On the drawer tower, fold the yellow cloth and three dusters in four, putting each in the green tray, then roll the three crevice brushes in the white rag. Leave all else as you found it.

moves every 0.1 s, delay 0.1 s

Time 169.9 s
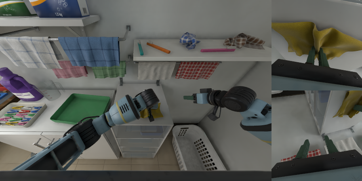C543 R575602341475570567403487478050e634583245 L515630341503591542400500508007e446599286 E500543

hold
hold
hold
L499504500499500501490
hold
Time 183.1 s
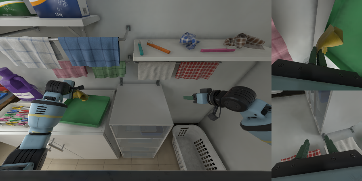C543 R575602341475570567403487478050e634583245 L384618370473570566492566426004e396609263 E500543

L496504505
hold
hold
hold
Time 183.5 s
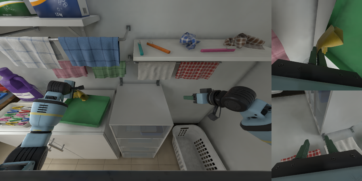C543 R575602341475570567403487478050e634583245 L382619372473570566491566426004e396608264 E500543

hold
hold
hold
hold
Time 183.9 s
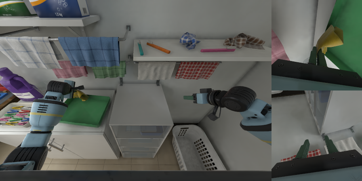C543 R575602341475570567403487478050e634583245 L382619372473570566491566426004e396608264 E500543

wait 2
L500504499501500500500
L500507497
L500511495502499499500
L499513494503499499500
L499516493503500500500
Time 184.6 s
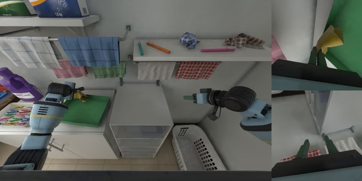C543 R575602341475570567403487478050e634583245 L382622370473569567492568427004e397610261 E500543

L499515492503500500500
L500515491e497507485
L499515490502500500500
L498515490502500500500
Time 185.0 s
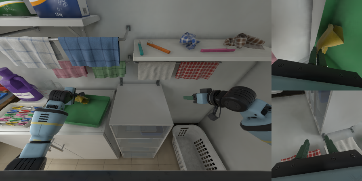C543 R575602341475570567403487478050e634583245 L382629367473567570492571430004e396614255 E500543

L498515489502500499500
L499514488
L498513487501500500500
L498513487501500500500
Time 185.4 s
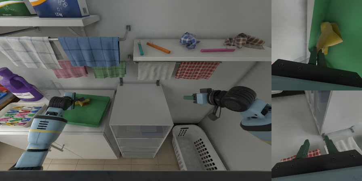C543 R575602341475570567403487478050e634583245 L381635362474565571493572431004e396617248 E500543

L498514487
L498514488501500500500
L499513488
L499512488
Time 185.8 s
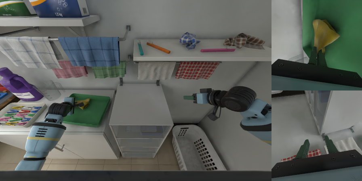C543 R575602341475570567403487478050e634583245 L381641357474564572492573432004e396619242 E500543

L499511489
L499509491
L499506494
hold
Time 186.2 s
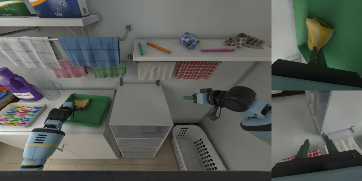C543 R575602341475570567403487478050e634583245 L380645352474564573492574433004e396621236 E500543

L500501499
hold
hold
L500500500500499500518
hold
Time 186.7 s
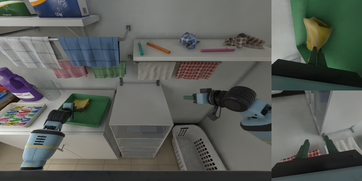C543 R575602341475570567403487478050e634583245 L380646351474564573492574433004e396621235 E500543

L500500500500500500500
hold
hold
hold
L499498499
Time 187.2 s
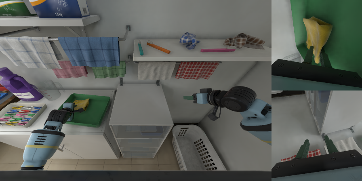C543 R575602341475570567403487478050e634583245 L380646351473564572492574433022e396621235 E500543

L499497497499501500503
L498495492e491497494
L498493487498500500500e491497490
L499492483e492498488
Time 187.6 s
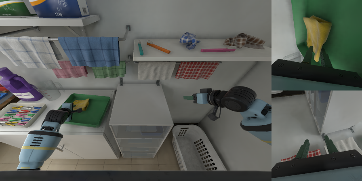C543 R575602341475570567403487478050e634583245 L379644349474564572492573432025e395620234 E500543

L499489483498500500500e493497487
L499489482497500500500e493497488
L499486484498500500503e493497490
L501487486498500500500e493497492
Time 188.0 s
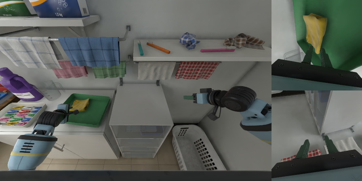C543 R575602341475570567403487478050e634583245 L379639341474567570492570429025e392619229 E500543

L501485490499500500504
L502484492
L504486492
L506485492
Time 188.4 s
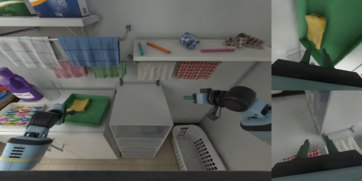C543 R575602341475570567403487478050e634583245 L380633337474568569492570429031e389618226 E500543

L508484492500500500505
L510483493
L511483495499500500503
L512483497
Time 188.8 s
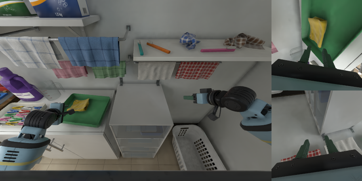C543 R575602341475570567403487478050e634583245 L384626333474567569492570429039e389618225 E500543

L512484498500500500500
L510487499
L508490499
L505495500
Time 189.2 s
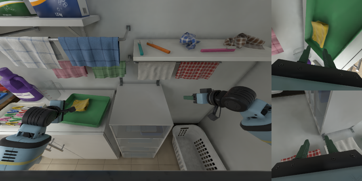C543 R575602341475570567403487478050e634583245 L388620333474568569492569428039e389618228 E500543

hold
L500500500
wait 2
B503496500
B509489500
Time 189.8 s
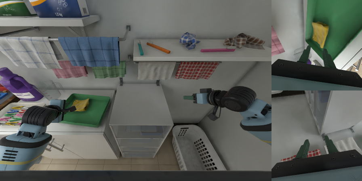C543 R575602341475570567403487478050e634583245 L389619333474568569492569429039e389618229 E500543

B515481500
B520474500
R502502501500500500500 B524470500
B526468499
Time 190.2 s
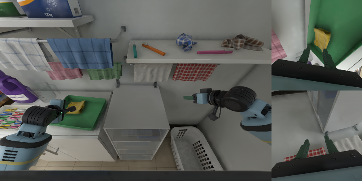C543 R575602341475570567403487478050e632583243 L389619333474568569492570429039e388618228 E500543

B525468499
B523471500
R500499500 B520476500
B515482500
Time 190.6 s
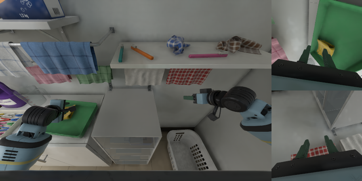C543 R574602341475570567403487478050e632583243 L389619332473568569492569428039e388618227 E500543

B508489500
hold
hold
hold
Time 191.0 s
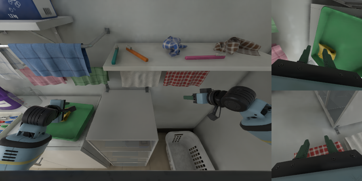C543 R574602341475570567403487478050e634583245 L389619332473568569492569428039e389618229 E500543

hold
hold
hold
hold
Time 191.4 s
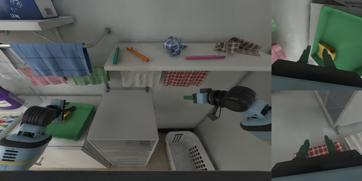C543 R575602341475570567403487478050e634583245 L389619333474568569492569428039e389618229 E500543

hold
hold
R501499501501499498500 L507497500501502501500
R501498501502499497497 L515493500501505503500
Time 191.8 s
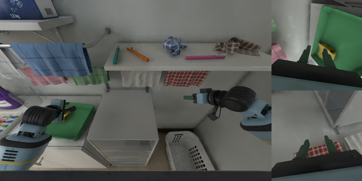C543 R575602341476570567403488478050e634583245 L389619333474568569492570429039e389618229 E500543

R502498501504498495500 L524490500502508505500
R503497501505498493500 L529487500502511506500
R503497501505498492500 L534486500503512507500
R503496502505497492500 L535485501503513507497e497497507
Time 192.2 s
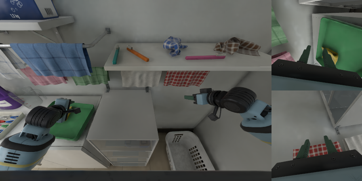C543 R576601341479567571403497475047e634582244 L400614333478564574477570432039e390618230 E500543

R503496502505497492500 L536486501503514507500e497496508
R503496502506497492496 L534485501503513507500e498497509
R503496501506497492500 L534486500503513507500e499498510
R503496501506497492500 L533487500503514508500
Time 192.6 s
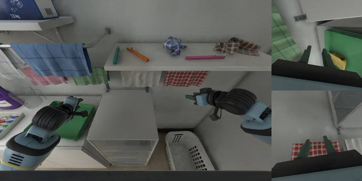C543 R577599342484563576405511471043e635581244 L415608333486558580458570442036e389617233 E500543

R503495502506497492500 L532488500503514508500
R503495502505497492497 L530488501503513507500
R503496502505497492500 L529490501503512508500
R503496502505497492500 L528491501503511509500
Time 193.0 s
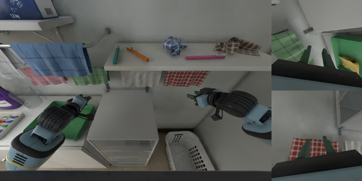C543 R578597343488559580409525468040e636580243 L429603333496554584439566455036e389616238 E500543

R503496501504497493500 L527492501504510511500
R504495501504497494500 L526492501504509512500e504497516
R503495501504497495500 L524493501504508512500e504496517
R503495502504497494497 L524493501504508513500e506497516
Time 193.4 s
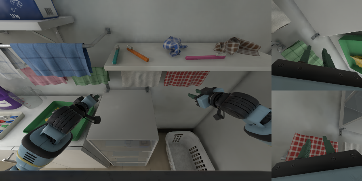C543 R580595343490554583413536466040e636578242 L440599334499549587423556468036e391615244 E500543

R503495502503496494500 L524494501504508513500e507497516
R503495502504496494500 L522493502504508512497e507497515
R503496501504497495500 L522494502503508512500e507497515
R503495501504497495500 L522494502503508513500
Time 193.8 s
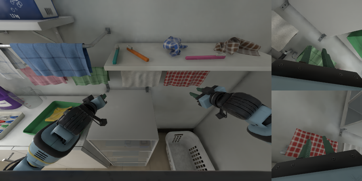C543 R581593344490550586419545464037e638576241 L450596335501544590411542481033e394614251 E500543

R504494501504496494500 L521494502504508513500
R503495501503496494500 L521495502504509513500
R503495501503497494500 L521495502504509512500
R503495502504497494497 L521495502504508512500
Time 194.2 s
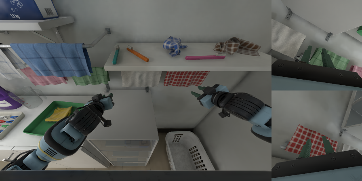C543 R582591345489547588425554462037e639574239 L459594336504540592403524494033e397612258 E500543

R503495502504497494500 L520495502504508512500
R503495501504497494500 L520495502504508513500
R503494501504496495500 L520495502503508513500e505491516
R503495501504496495500 L521495503503508512500e505491517
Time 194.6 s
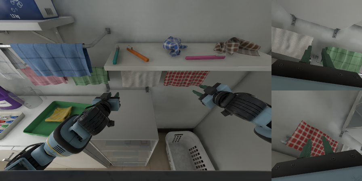C543 R583589345489542590432562462034e640572238 L468592337508536593400505506033e400611263 E500543

R503495502503497494500 L521495503504509512500
R503495502503497494500 L521495502504509513500
R503494502504496494500 L520494503504508513500
R503495501504496494500 L521494503503508512500
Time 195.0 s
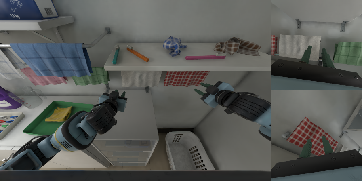C543 R585587346487539591439570462034e641569237 L477589338513533594403486519033e402607270 E500543

R503495502504497494500 L522494502503508512500
R503495502504497494500 L522494502504508512500
R503495502504497494500 L522495503505507513500
R503495502504498494500 L522494503506506513500e511488516
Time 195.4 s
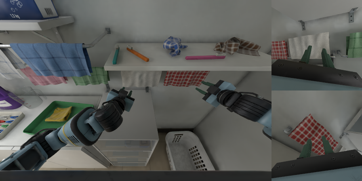C543 R586585347486534593448577464034e642567236 L486587339518530594410467528033e407603276 E500543

R503495502504498494500 L522494502506506513500
R503495502504498494500 L521493503506506513500
R502495501504498494500 L522493503506506512500
R502495501504499494500 L522494502506506512500
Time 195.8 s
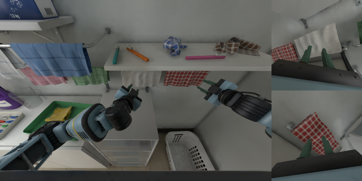C543 R587582348486530594456584467034e642565235 L496584341521526594421447532033e412599283 E500543

R502495502504499493500 L522494502507506513500
R503495502504498493500 L522494503507506513500
R503495502504498494500 L522494503506506513500
R503495502504498494500 L522493503506506512500e513484513
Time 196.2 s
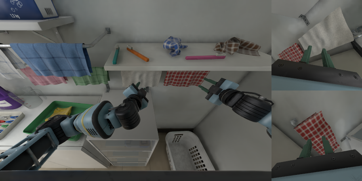C543 R588580348486525596466590472034e642565235 L505582342525521595436430532033e418594287 E500543

R503495503504498494500 L523493504506505512500
R503495503504499494500 L523493504506505513500
R503495503504499493500 L524493504506506513500
R502495503504498493500 L524493505507506513500
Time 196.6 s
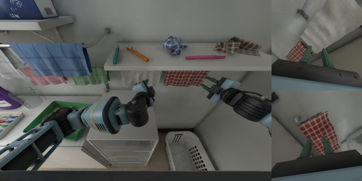C543 R589578350486521597474594477034e642564234 L515578343528518594453417530033e424588293 E500543

R502494503504498494500 L524494505506506513500
R503494503504498494500 L526493505506506513500e516481509
R503494504504499493500 L527492506506506512500e517480508
R503493505504499493500 L527492508507506512500e518481507
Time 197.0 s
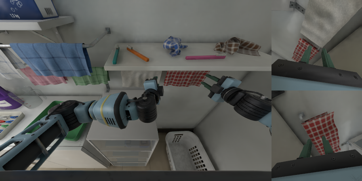C543 R591576351485516598485597482034e642564234 L526576346533515593473407525033e431581297 E500543

R503493506504499494500 L528493511507505512500
R502493507504499494500 L530492514508505512500
R502493508504499493500 L530491516508505511500
R503492509503499494500 L528493518507504510500
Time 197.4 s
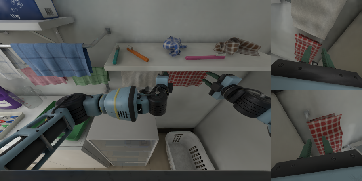C543 R591573354485511598494599488034e642565235 L539573352538511592492402515033e440574299 E500543

R502494508503499495500 L523494516505503508500
R501495506502499496500 L517495511504502506500
R501498503501500498500 L509497506502502504500
L502499502501501501500
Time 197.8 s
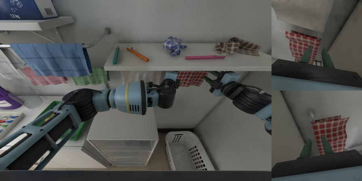C543 R592570357485509598501600491034e641566237 L548570357541509591503400508033e448568300 E500543

hold
hold
R500500502 L501500501
R500501504 L502501504
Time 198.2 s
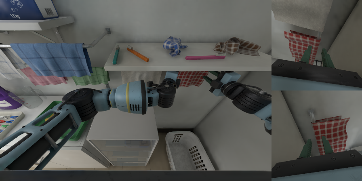C543 R592570357485509599501600491034e641567237 L548570358541508591504400508033e449568300 E500543

R500501507 L503501506
R500501509 L503501507e504495501
R500501510 L503501508
R500501511 L504501509
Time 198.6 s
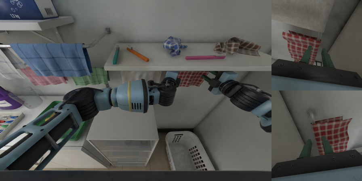C543 R592571360485509598501600491034e640569240 L549571360541508591504400508033e450567300 E500543

R500501512 L504500510
R500501511 L503501510499500500500
R500501510 L503501508
R500501509 L503500507
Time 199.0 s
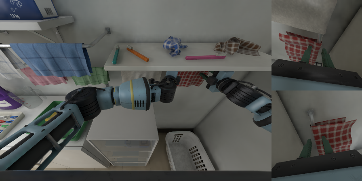C543 R592571365485509598501600491034e638571243 L550571365541509591504400509033e452566300 E500543

R500501508 L503501506
R500501506 L502501505
hold
hold
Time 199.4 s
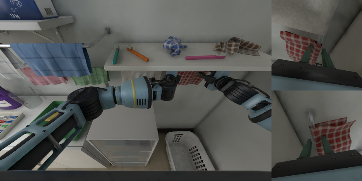C543 R592571368485509599501600492034e637573246 L552571367541509591504400509033e454566299 E500543

hold
R500500500500499500497 L500500500500500500497
hold
R501500500500500500500 L500500500500500500497
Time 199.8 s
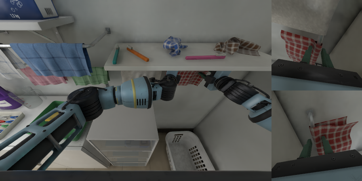C543 R592571368484509598501600492031e637573246 L552571367541509591504400509030e454566299 E500543

R501500500500500500497 L500500500
L500500500500500500497
R500500500500500500497
L500500500500500500497
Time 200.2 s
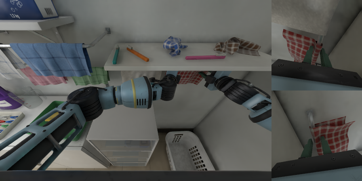C543 R592571368484509598501600492025e637573246 L552571367541509591504400509024e454566299 E500543

R500500500500500500497
L500500500500500500497
R500500500500500500497
L500500500500500500497
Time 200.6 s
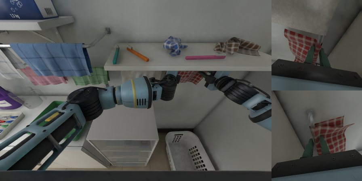C543 R592571368484509598501600491019e637573246 L552571367541509591504400509018e454566299 E500543

R500500500500500500497
L500501500500500500497
R500500500500500500497
hold
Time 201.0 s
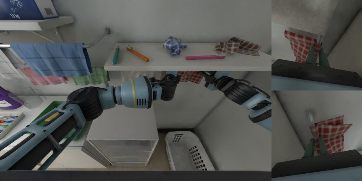C543 R592571368484509598501600492015e637573246 L552571367541509591503400508015e454566299 E500543

hold
hold
hold
hold
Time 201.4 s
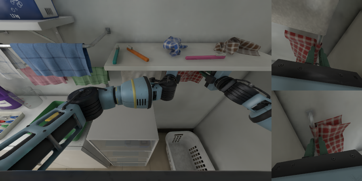C543 R592571368484509598501600492015e637573246 L552571367541509591503400508015e454566299 E500543

hold
hold
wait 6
R500500499 L500501499
R500500498 L500501497
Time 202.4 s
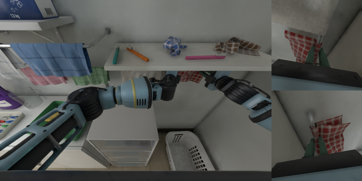C543 R592571368484508598501600492015e637573246 L552571367541509591503400508015e454566299 E500543

R500500497 L500501496
R500500496 L500501496
R500501496 L500501496
R500501496500500500497 L500502496
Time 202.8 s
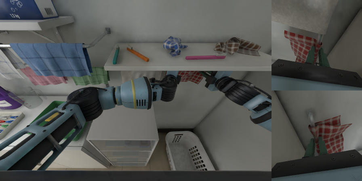C543 R592571367484508598501600492014e638572245 L552571366541509591503400508015e454566299 E500543

R500500497 L500502496
R500500497500500500497 L500501497500500500497
R500500497 L500500498
R500500496500500500497 L500500497500500500497
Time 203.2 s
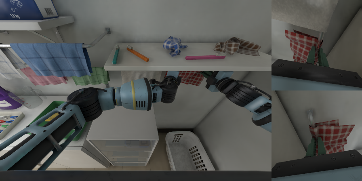C543 R592572365484509598501600492008e638572244 L552571364541509591504400508011e453567299 E500543

R500499496 L500500496
R500500497 L500501497499500500497
R500500497 L500500497
R500501497 L499501498
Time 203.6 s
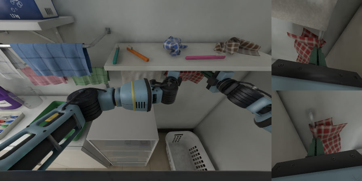C543 R592571364484508598501600492003e639571243 L552571363541509591503400508003e453567299 E500543

hold
hold
R500500500 L501500500500500500508
hold
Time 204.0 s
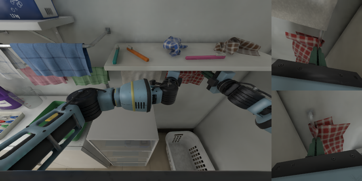C543 R592571363484508598501600492003e639571242 L552571362541509591503400509003e453567299 E500543

hold
hold
hold
hold
